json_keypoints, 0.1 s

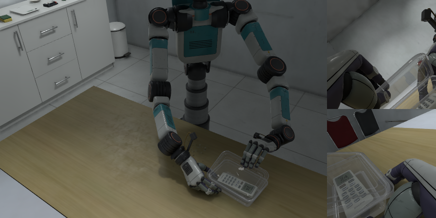R 733 -102 20, 11 78 -62, 99 -14 0, 59, tips 15 11 122, 24 86 123, 6 84 123, -9 31 77, -18 32 70. L 734 4 96, 52 -69 -50, -22 46 -86, 0, tips 15 -41 121, 21 -54 121, 4 -53 123, -13 -53 118, -28 -51 106. Camera 1526 -366 932, -82 9 -57, 15 99 -5
{"right": {"points": [720.4, -195.8, 94.2, 694.0, -96.9, 20.2, 772.2, -107.8, 19.9], "thumb": [15.1, 10.9, 121.8], "index": [23.7, 85.9, 123.2], "middle": [6.3, 83.8, 122.8], "ring": [-8.6, 30.7, 77.3], "little": [-18.3, 31.8, 69.6]}, "left": {"points": [671.2, 86.9, 155.5, 731.7, 8.5, 86.9, 736.1, -0.6, 104.2], "thumb": [14.9, -41.0, 121.5], "index": [20.8, -54.1, 120.7], "middle": [3.9, -53.2, 122.8], "ring": [-12.6, -52.7, 118.4], "little": [-28.0, -51.2, 106.5]}}

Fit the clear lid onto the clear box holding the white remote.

{"right": {"points": [720.5, -195.6, 94.2, 692.8, -96.5, 20.2, 773.8, -107.9, 19.9], "thumb": [15.1, 8.8, 121.8], "index": [23.7, 86.3, 123.2], "middle": [6.3, 85.6, 122.8], "ring": [-8.6, 31.8, 77.9], "little": [-17.6, 32.0, 69.5]}, "left": {"points": [668.4, 90.9, 146.7, 728.0, 13.6, 76.2, 732.6, 4.2, 93.2], "thumb": [15.0, -55.0, 115.8], "index": [20.2, -44.1, 116.9], "middle": [3.9, -48.4, 120.5], "ring": [-12.6, -52.5, 118.3], "little": [-27.9, -50.9, 106.8]}}
